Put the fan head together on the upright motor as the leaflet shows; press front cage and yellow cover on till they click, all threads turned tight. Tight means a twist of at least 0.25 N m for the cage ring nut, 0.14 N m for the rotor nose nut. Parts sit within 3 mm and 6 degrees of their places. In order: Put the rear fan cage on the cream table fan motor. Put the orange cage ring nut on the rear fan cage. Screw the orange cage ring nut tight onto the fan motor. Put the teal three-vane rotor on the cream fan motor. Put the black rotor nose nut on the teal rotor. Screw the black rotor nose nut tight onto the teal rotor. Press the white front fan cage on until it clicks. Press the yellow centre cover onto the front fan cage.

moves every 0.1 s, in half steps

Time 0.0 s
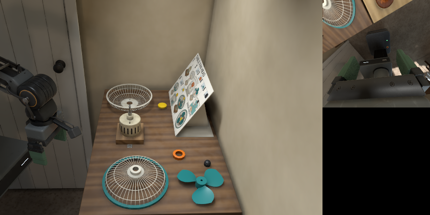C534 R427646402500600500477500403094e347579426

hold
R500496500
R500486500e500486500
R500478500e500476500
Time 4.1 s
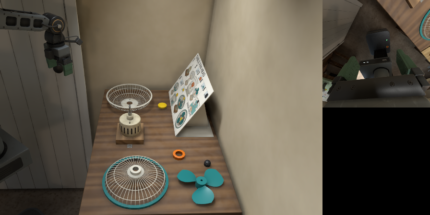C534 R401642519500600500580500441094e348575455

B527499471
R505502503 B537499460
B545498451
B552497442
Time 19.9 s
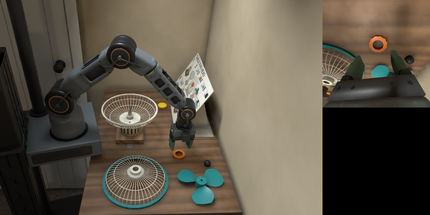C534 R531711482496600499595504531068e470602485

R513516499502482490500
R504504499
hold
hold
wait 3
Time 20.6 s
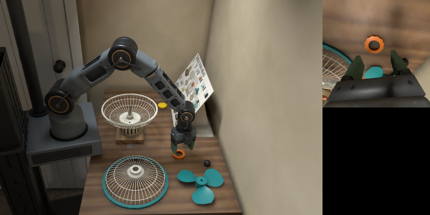C534 R532712481500600500592500538068e471603485

R494514508
R491530517
R491544517
R494548511
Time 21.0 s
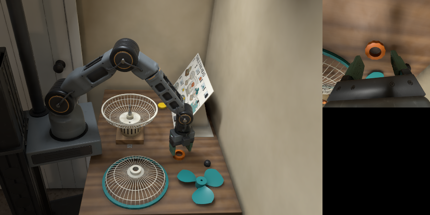C534 R531718484500600500592500538068e473606486

R497538506
R500522503
R500510500
hold
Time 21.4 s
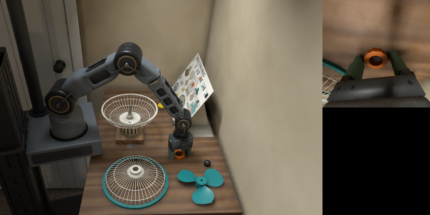C534 R530724485500600500592500538068e475609487

hold
R500500500500500500478
hold
hold
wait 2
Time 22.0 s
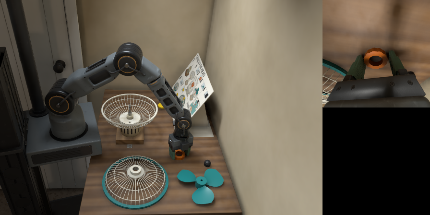C534 R530724485500600500592500538056e475609487

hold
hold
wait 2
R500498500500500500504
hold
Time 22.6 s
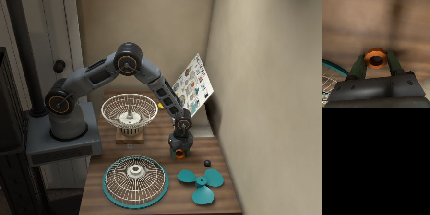C534 R530724485500600500592500538054e475609487

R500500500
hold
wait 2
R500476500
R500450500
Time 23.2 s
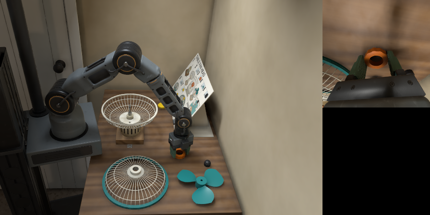C534 R530722485500600500592500538054e475608487

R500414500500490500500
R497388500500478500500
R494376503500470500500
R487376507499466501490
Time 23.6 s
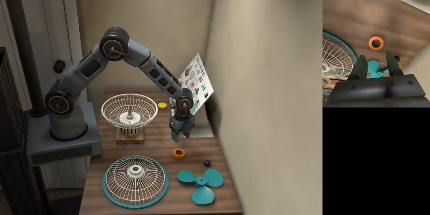C534 R530696485501600500584499554048e464596487

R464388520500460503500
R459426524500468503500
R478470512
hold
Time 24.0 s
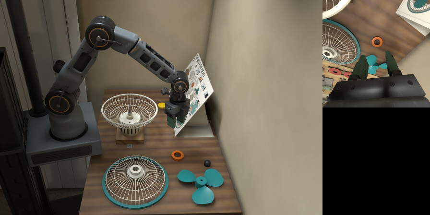C534 R524683488500600500574500568045e452587488

hold
R504514496500500500523
R510536491
R518572481
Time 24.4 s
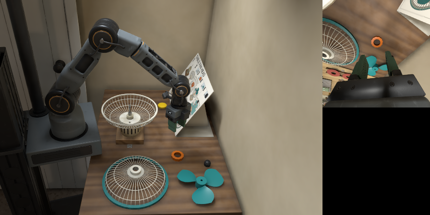C534 R526689487500600500574500568045e455589488

R524598475
R524604475
R521592478
R513562485
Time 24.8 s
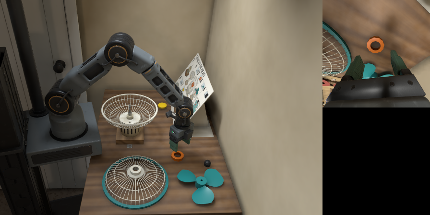C534 R530710482499600500574501568068e468600486

R507536490
R503516494
R501506499
hold
hold
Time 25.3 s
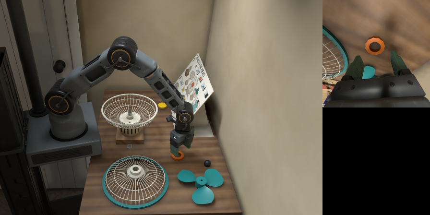C534 R531713481500600500574500568068e471603485

hold
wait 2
R494514505
R488528511
R490540509
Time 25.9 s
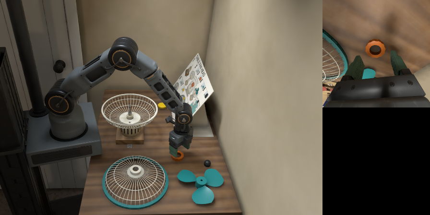C534 R530715482500600500574500568068e472604485

R494546505
R497536503
R499522501
R500510500
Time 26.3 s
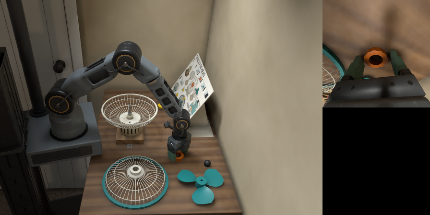C534 R529723483500600500574500568068e475608486

hold
hold
R500498500501500501479
hold
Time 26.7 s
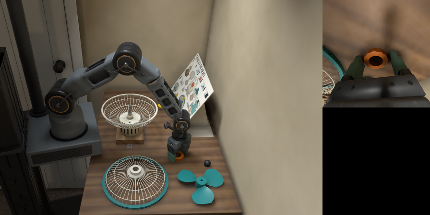C534 R529724483500600500574500568068e475608486

hold
hold
hold
hold
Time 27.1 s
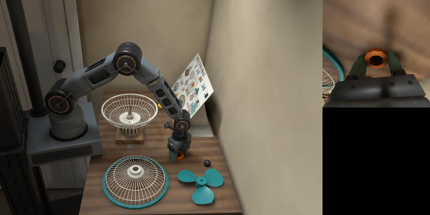C534 R529724483499600500574500568055e475608486

hold
hold
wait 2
R500478500
R500450500
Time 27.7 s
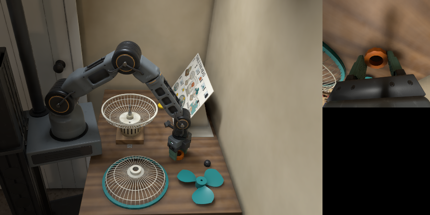C534 R529722483499600500574500568054e474607486

R499414499500494500500
R497388500500488500500
R494376503500482500500
R488378508500478500500
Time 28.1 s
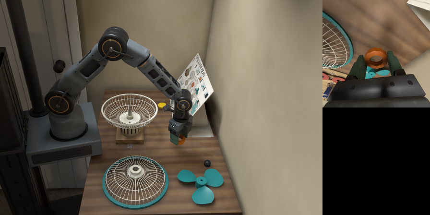C534 R528697483500600500566500575054e463595486

R467388520499474501500
R441402536500468503500
R419426551501464501500
R404450558501462501500
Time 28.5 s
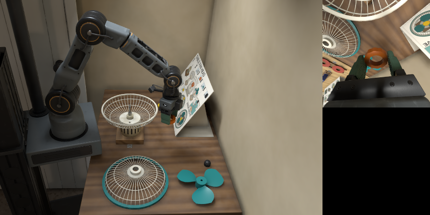C534 R514677492500600500546500589054e445583489

R396464564500458503500
R394468565500454503500
R394470565501452501500
R396472564501450501500
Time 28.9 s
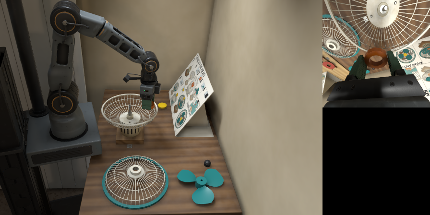C534 R491670506500600500513500599054e423576490

R401488561500450503500
R413508553500452503500
R438534539501464501500
R464554523501478501500
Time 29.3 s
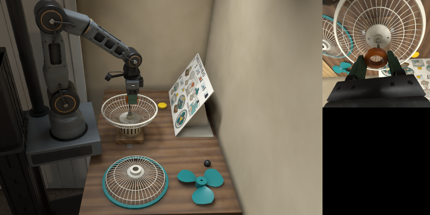C534 R476672516500600499484501599054e411575488

R484566512501490501500
R494564505
R499556501
R500548500
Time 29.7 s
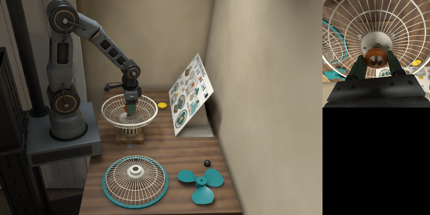C534 R473687517499600500480500598054e420575492

R500534500
R500520500
hold
hold
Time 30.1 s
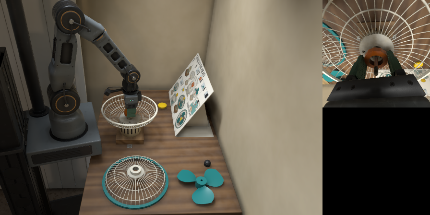C534 R473691517499600500480500598054e424576494

hold
R500500500
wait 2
R500502500
R497504500
R497506500
R499508499
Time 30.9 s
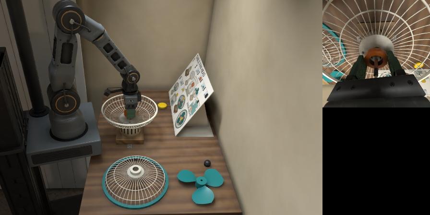C534 R473692517499600500480500598054e424576494

R500510500
R500510500
R500510500
R500510500
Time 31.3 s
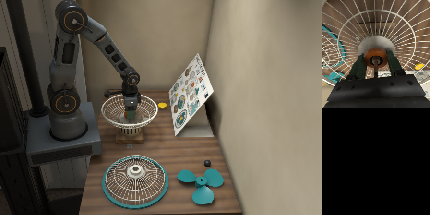C534 R473694517499600500480500598054e426577495

R500510500
R500510500
R500500500
hold
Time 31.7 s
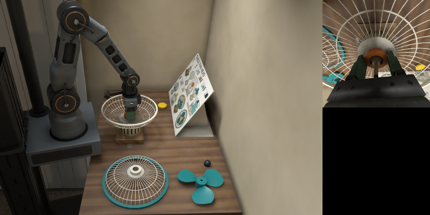C534 R473695517499600500480500598054e427577496

hold
hold
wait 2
R500500500500550500505
R501500499501600499500
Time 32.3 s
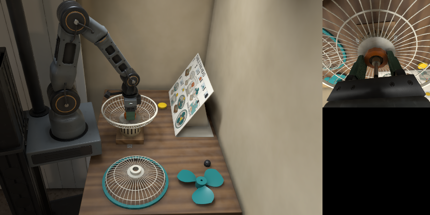C534 R473695517499600500495500600054e427577496

R501500499500616497500
R501500499500616500500
R501500499500616500500
R501500499500616500500
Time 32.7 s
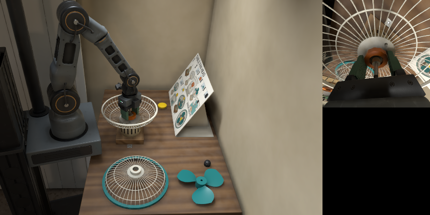C534 R473695517500600500574500567054e427577496

R501500499500618500500
R501500499500618500500
R501500499500616500500
R501500499500616500500
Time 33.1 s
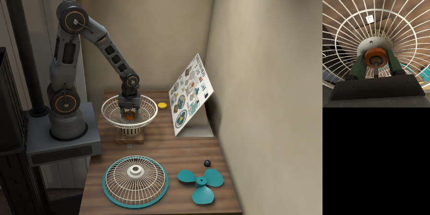C534 R473695517500600500600500495054e427577496

R501500499500618500500
R501500499500618500500
R501500499500616500500
R501500499500616500500
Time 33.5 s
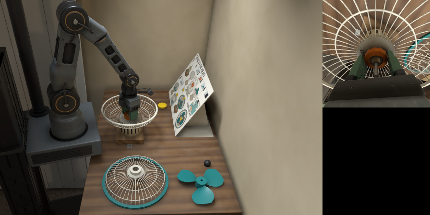C534 R473695517500600501550500413054e427577496

R501500499500618500500
R501500499500618500500
R501500499500616500500
R501500499500616500500
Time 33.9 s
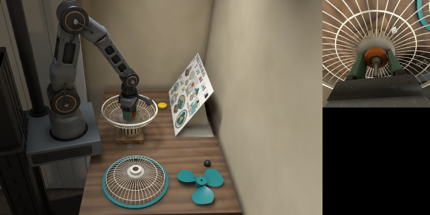C534 R473695517500600500464500407054e427577496

R501500499500616500500
R501500499500616500500
R501500499500618500500
R501500499500618500500
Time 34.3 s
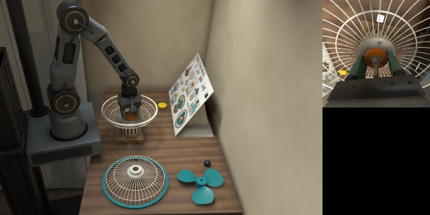C534 R473695517500600500405500470054e427577496

R501500499500618500500
R501500499500616500500
R501500499500616500500
R501500499500610500500
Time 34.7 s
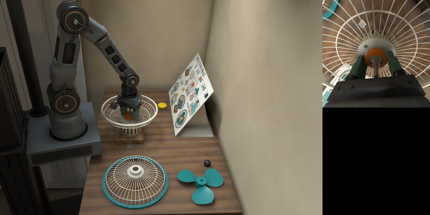C534 R473695517500600500416500555054e427577496

R501500499500568500500
R501500499500522500500
hold
hold
R501500499499498501510
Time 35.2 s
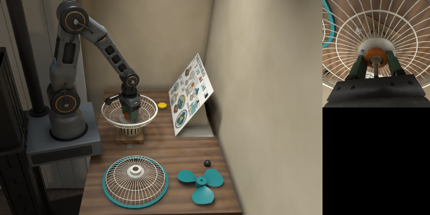C534 R473695517500600500437500578054e427577496

R501500499499496501500
R501500499500494500500
R500500500500484500500
R500500500500446500500
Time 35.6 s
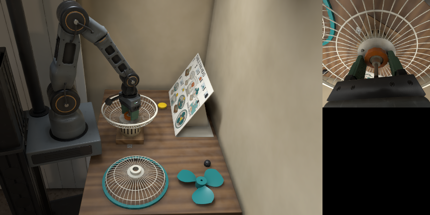C534 R473695517500600500433500574062e427577496

R500500500500404500500
R500500500500386500500
R500500500499384501500
R500500500499384501500
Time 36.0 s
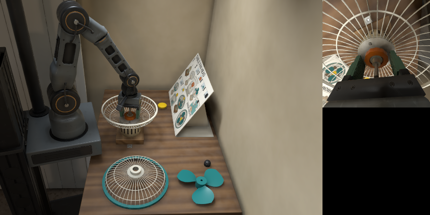C534 R473695517500600500400500504064e427577496

R500500500501384501500
R501500499501384501500
R500500500500384500500
R500500500500384500500
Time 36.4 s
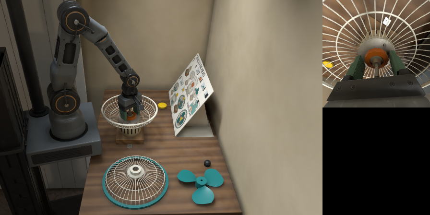C534 R473695517500600500434500425064e427577496

R499500499500384500500
R500500500500384500500
R500500500500384500500
R500500500500384500500
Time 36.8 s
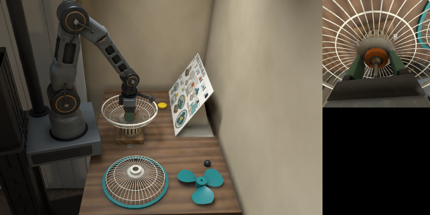C534 R473695517500600500516500401064e427577496

R500500500500384500500
R500500500500384500500
R500500500500384500500
R500500500500384500500
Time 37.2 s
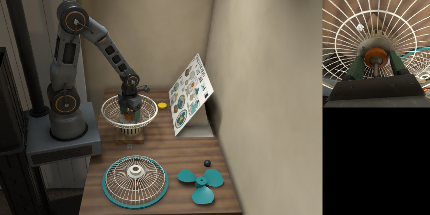C534 R473695517500600500587500450064e427577496

R500500500500384500500
R500500500500384500500
R500500500500384500500
R500500500500384500500
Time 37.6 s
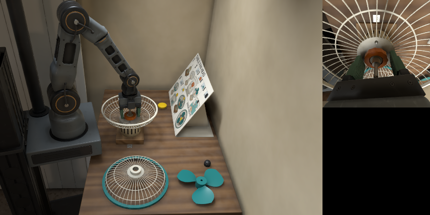C534 R473695517500600500593500535064e427577496

R500500500500384500500
R501500499500384500500
R501500499500384500485
R500500500500384500500
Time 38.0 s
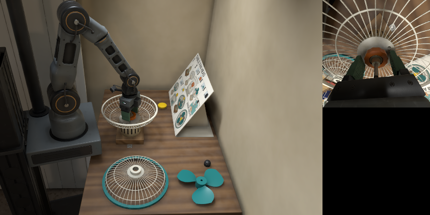C534 R473695517500600500532500595064e427577496

R500500500500392500500
R500500500500436500500
R500500500500490500500
R500500500500548500500
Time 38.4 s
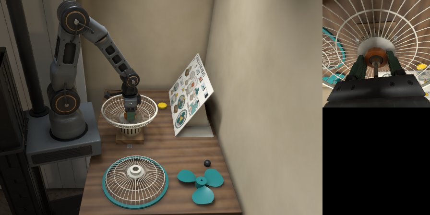C534 R473695517500600500484500599054e427577496

R500500500500594500500
R500500500500614500500
R500500500500618500500
R500500500500616500500
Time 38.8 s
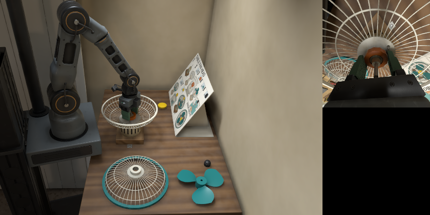C534 R473695517500600500550500587054e427577496

R500500500500616500500
R500500500500616500500
R500500500500618500500
R501500501500618500500
